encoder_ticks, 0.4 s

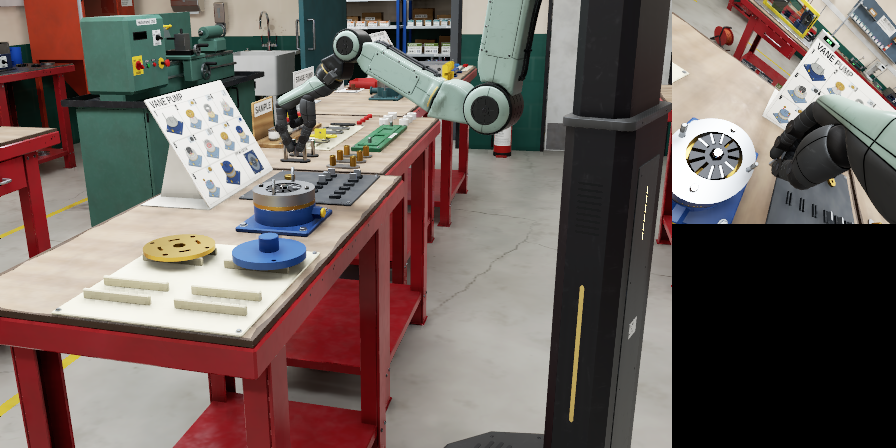R joints -6 1 115 6 -75 -9, 574 89 160, 7 0 -100, 96 27 7, 0, tips 20 46 148, 31 64 150, 8 66 150, -13 51 68. Torso joints 813. Base. Camera -507 1352 490, 58 -76 -30, -80 -60 -2
1982,2058,3358,2113,1189,1941,0,20,46,148,31,64,150,8,66,150,-13,51,68,813,0,0,2048

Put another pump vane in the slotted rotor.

1965,2070,3287,2244,1215,1759,0,22,58,145,29,57,148,8,61,148,-13,51,68,813,0,0,2048
